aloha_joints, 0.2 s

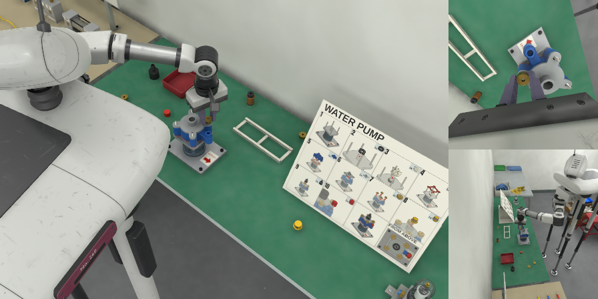R joints -58 104 95 122 80 79 -121, 648 -21 144, -1 1 -100, -85 53 1, 23. Torso joints 667. Base. Camera -206 -543 1250, 55 30 -78, 47 -88 -1
[-1.005, 1.816, 1.653, 2.130, 1.401, 1.382, -2.109, 0.21, 0.667, 0.000, 0.000, 0.000]

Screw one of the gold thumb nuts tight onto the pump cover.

[-1.003, 1.804, 1.647, 2.129, 1.409, 1.394, -1.913, 0.16, 0.667, 0.000, 0.000, 0.000]
